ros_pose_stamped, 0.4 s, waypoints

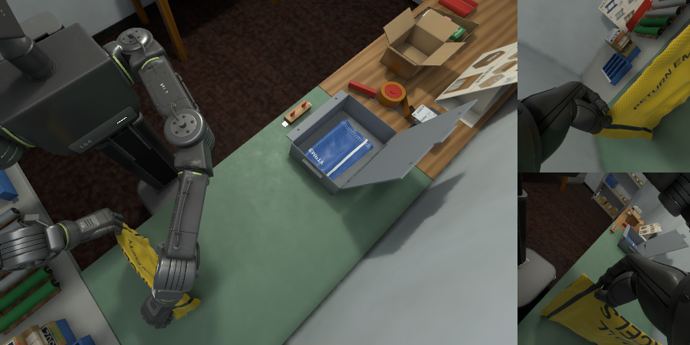R 345 -145 273, 0 -4 -100, 0 100 -4, 0, tips 13 32 104, 18 44 105, 4 44 105, -11 39 102, -23 40 92. L 605 -145 274, 14 -3 -99, 0 100 -3, 0, tips 13 -34 103, 17 -48 104, 3 -46 105, -10 -43 102, -23 -45 92. Base. Camera 691 87 951, -26 23 -94, 67 74 -1
right_pose: {position: {x: 0.3450, y: -0.1446, z: 0.2733}, orientation: {x: -0.001, y: -1.000, z: 0.018, w: 0.001}}
right_gripper: {position: 0.0000}
right_thumb: {thumb_x: 0.0126, thumb_y: 0.0318, thumb_z: 0.1035}
right_index: {index_x: 0.0181, index_y: 0.0435, index_z: 0.1053}
right_middle: {middle_x: 0.0037, middle_y: 0.0441, middle_z: 0.1054}
right_ring: {ring_x: -0.0109, ring_y: 0.0385, ring_z: 0.1024}
right_little: {little_x: -0.0232, little_y: 0.0399, little_z: 0.0915}
left_pose: {position: {x: 0.6049, y: -0.1455, z: 0.2742}, orientation: {x: 0.000, y: 0.997, z: -0.017, w: 0.072}}
left_gripper: {position: 0.0001}
left_thumb: {thumb_x: 0.0132, thumb_y: -0.0343, thumb_z: 0.1029}
left_index: {index_x: 0.0173, index_y: -0.0477, index_z: 0.1044}
left_middle: {middle_x: 0.0030, middle_y: -0.0462, middle_z: 0.1047}
left_ring: {ring_x: -0.0105, ring_y: -0.0433, ring_z: 0.1018}
left_little: {little_x: -0.0232, little_y: -0.0449, little_z: 0.0922}
base: {forward: 0.0000, left: 0.0000, turn_left: 0.000}

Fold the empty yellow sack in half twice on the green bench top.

right_pose: {position: {x: 0.3436, y: -0.0395, z: 0.2199}, orientation: {x: 0.000, y: -0.999, z: 0.035, w: -0.001}}
right_thumb: {thumb_x: 0.0133, thumb_y: 0.0398, thumb_z: 0.1007}
right_index: {index_x: 0.0174, index_y: 0.0379, index_z: 0.1031}
right_middle: {middle_x: 0.0031, middle_y: 0.0415, middle_z: 0.1038}
right_ring: {ring_x: -0.0107, ring_y: 0.0389, ring_z: 0.1022}
left_pose: {position: {x: 0.6042, y: -0.0404, z: 0.2203}, orientation: {x: -0.002, y: 0.997, z: -0.036, w: 0.070}}
left_gripper: {position: 0.0003}
left_thumb: {thumb_x: 0.0134, thumb_y: -0.0397, thumb_z: 0.1010}
left_index: {index_x: 0.0171, index_y: -0.0447, index_z: 0.1031}
left_middle: {middle_x: 0.0032, middle_y: -0.0441, middle_z: 0.1038}
left_ring: {ring_x: -0.0104, ring_y: -0.0439, ring_z: 0.1016}
left_little: {little_x: -0.0232, little_y: -0.0448, little_z: 0.0922}
base: {forward: 0.0000, left: 0.0001, turn_left: 0.000}
